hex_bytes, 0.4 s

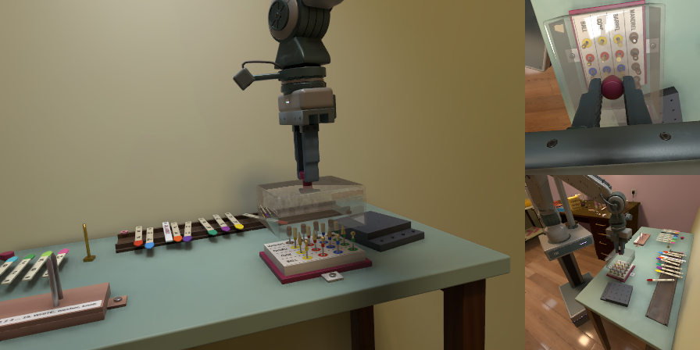R 62 91 565, 0 100 0, -24 0 97, 21. Camera 232, -1 16 99, 100 8 0

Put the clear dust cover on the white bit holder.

7FC7F3897800800800FFF
